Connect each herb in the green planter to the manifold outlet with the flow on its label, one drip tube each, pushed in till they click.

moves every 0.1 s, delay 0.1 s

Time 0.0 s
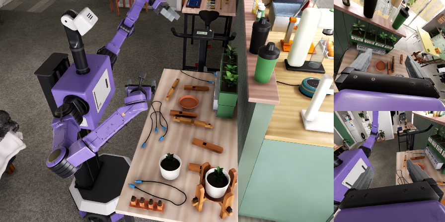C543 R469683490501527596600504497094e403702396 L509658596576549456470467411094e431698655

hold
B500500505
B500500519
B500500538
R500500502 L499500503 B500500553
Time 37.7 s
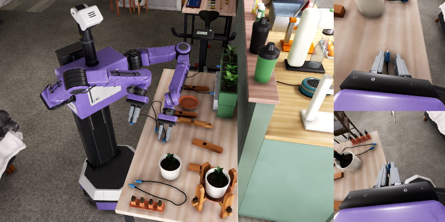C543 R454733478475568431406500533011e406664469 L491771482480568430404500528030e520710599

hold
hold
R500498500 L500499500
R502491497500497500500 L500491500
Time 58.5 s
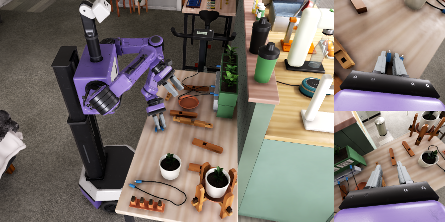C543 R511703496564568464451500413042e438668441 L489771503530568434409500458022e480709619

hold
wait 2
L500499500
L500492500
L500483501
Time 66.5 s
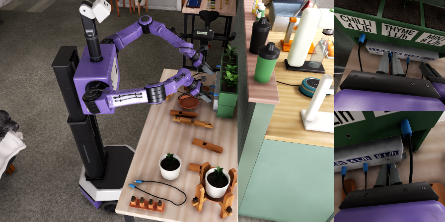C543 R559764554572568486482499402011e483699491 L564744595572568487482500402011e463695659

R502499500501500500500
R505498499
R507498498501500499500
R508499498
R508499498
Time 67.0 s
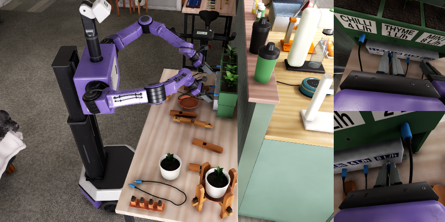C543 R561764554572568487482500402011e483700491 L564744595572568487482500402011e463695659

R508499498
R510500497
R512500496500500498500
R514501495499500497500
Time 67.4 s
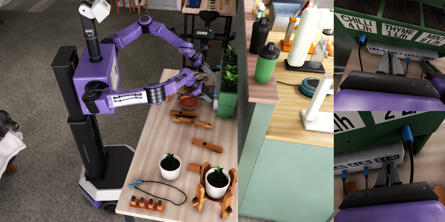C543 R562764554571569487482500402011e483700491 L563743595572568487482500402011e463695659

R516501494
R517501493499501496500
R519502492
R517502492
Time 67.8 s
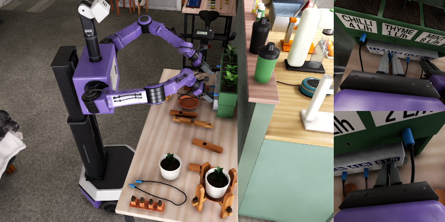C543 R563764554572568487482500402011e484701492 L563743596572568487482500402011e463695659

R519502491499501496500
R521502491
R522502490
hold
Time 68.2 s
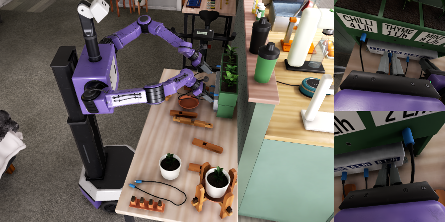C543 R563764553573567487482500402011e484701492 L562743596572568487482500402011e463695659

hold
R518502492500501497500
R514501494500500498500
R509501496500500499500
R505500497500500500500
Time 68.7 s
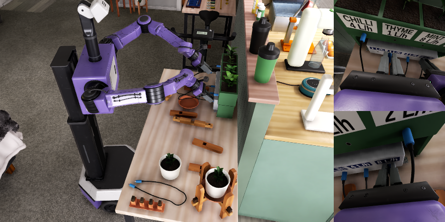C543 R563764553573567487482500402011e484701492 L563743596572568487482500402011e463695659

R502500499500500501500
R499500499
R499500500
hold
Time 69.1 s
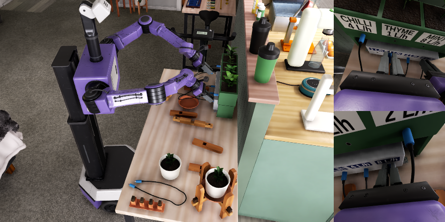C543 R563764553573568487482500402011e484700491 L564744595572568487482500402011e464695659

hold
hold
hold
R498499500
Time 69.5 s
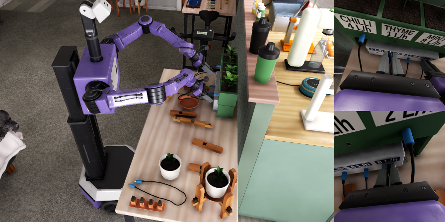C543 R563764553573567487482500402011e484700491 L564744595572568487482500402011e463695659

hold
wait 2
R497499500500500501513
hold
R498499500
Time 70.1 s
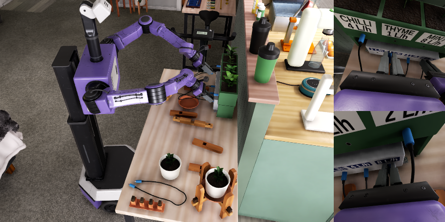C543 R562764554572568487482500402024e483700491 L564744595572568487482500402011e463695659

hold
R497497501
R491492502
R482481503
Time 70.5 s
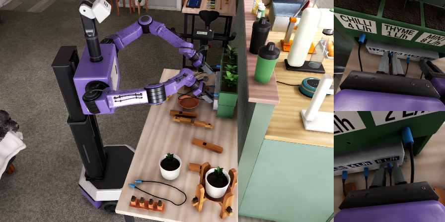C543 R562763554572568487482500402024e483699491 L564744595572568487482500402011e463695659

R474469504
R469458506 L499500496
R467450506 L499500489
R466448501500500501518 L499499478
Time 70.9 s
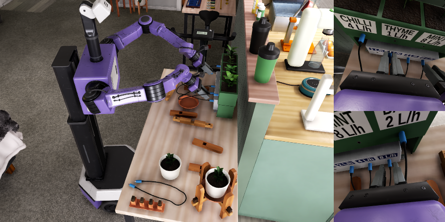C543 R554753555572568487482500402024e481691488 L564744595572568487482500402011e464695658

R466450490 L499499467
R469459474 L499499458
R474471457 L499499452
R478483446 L499499451501500499500
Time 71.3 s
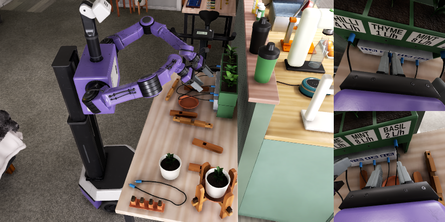C543 R543738551572568487482500402042e476681479 L564744585572568487482500402011e468694651

R482489442 L499499452
R485493447 L502500460
R488495458 L506501473
R492497472 L508501486
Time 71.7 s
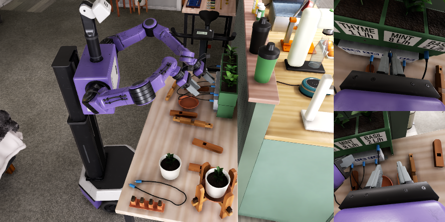C543 R538734533572568488482501402042e469679462 L564743570572568488482501402011e473693641

L507501494
hold
hold
R499500499 L501500500
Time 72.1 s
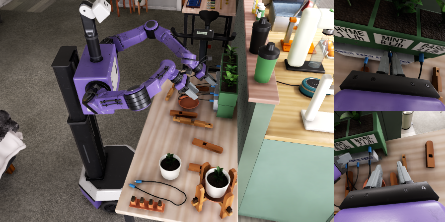C543 R536734528572569487482500402042e467679459 L566744567572568487482501402011e474693638

hold
hold
hold
hold
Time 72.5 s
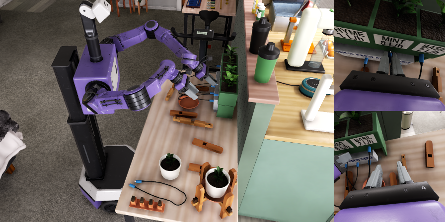C543 R536734528572569487482500402042e467679459 L567744567572568487482501402011e474694638

hold
hold
R501499500
hold
hold
R500500500
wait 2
L503499500499499501500
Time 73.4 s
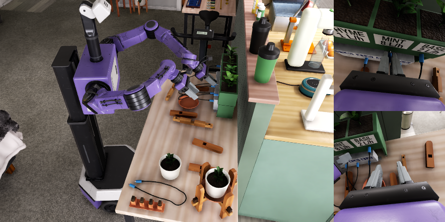C543 R536734528572569487482500402042e467679459 L567744567572568487482501402011e474694638

L506499499
L509499499
L510500498
L509500499500500499500
